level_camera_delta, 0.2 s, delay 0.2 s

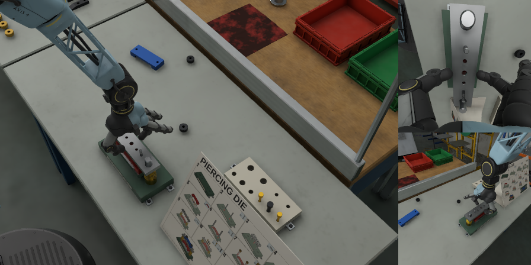R -199 1146 806, 2 100 3, 80 -3 60, 50, tips 0 -38 161, 30 119 162, 0 35 163, -30 118 163. Base. Camera 2118, 0 80 59, 100 0 0

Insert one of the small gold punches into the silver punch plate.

R557453501499500501490t500499501i500506495m500489498r500507493
